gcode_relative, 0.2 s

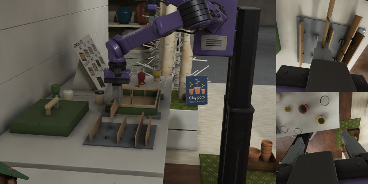R 340 -421 321, 0 0 -100, 0 -100 0, 94. L 423 376 110, 0 0 -100, -100 2 0, 3. Base. Camera 221 1701 533, 9 -96 -28, -100 -10 2

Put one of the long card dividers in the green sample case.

T2 G91 G1 X-1.4 Y-47.1 Z11.2 A-0.4 B-0.3 C-0.4 S0.0
